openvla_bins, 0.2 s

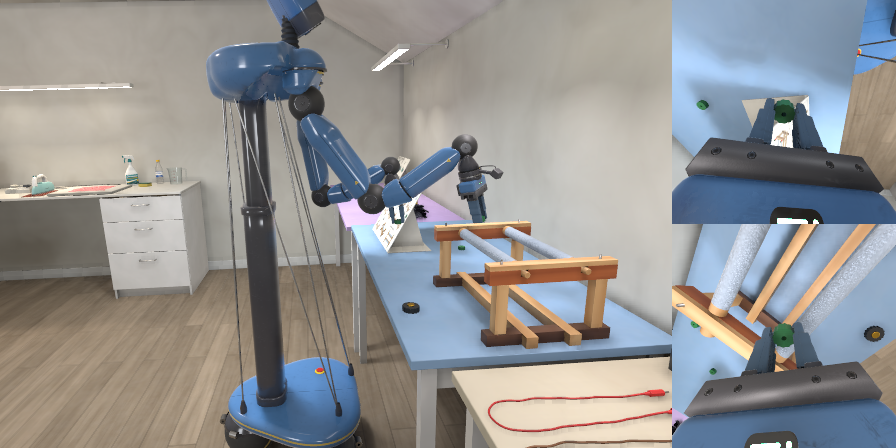R 445 -21 1328, 27 94 21, -61 33 -72, 28. L 255 -17 1759, 17 95 27, -95 9 29, 28. Base. Camera 1371, -3 -97 -23

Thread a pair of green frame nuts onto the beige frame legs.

126 139 92 131 143 138 1 143 132 93 124 114 124 0 128 128 128
